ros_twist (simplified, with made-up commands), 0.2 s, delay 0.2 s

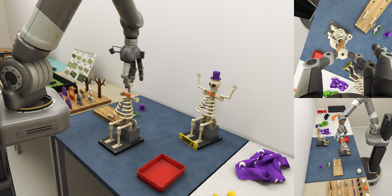R 496 110 322, 0 3 -100, 77 63 1, 29, tips 0 -28 175, 30 94 176, 0 24 177, -30 95 176. Base. Camera -13 -755 636, 54 76 -37, 82 -56 5

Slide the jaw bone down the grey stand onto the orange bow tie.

twist: {linear: {x: 0.000, y: 0.000, z: 0.000}, angular: {x: 0.00, y: 0.00, z: 0.00}}
gripper: {position: 0.015}
thumb: {thumb_x: 0.000, thumb_y: 0.000, thumb_z: 0.000}
index: {index_x: 0.000, index_y: 0.000, index_z: 0.000}
middle: {middle_x: 0.000, middle_y: 0.000, middle_z: 0.000}
ring: {ring_x: 0.000, ring_y: 0.000, ring_z: 0.000}
cmd_vel: {linear: {x: 0.000, y: 0.000}, angular: {z: 0.00}}
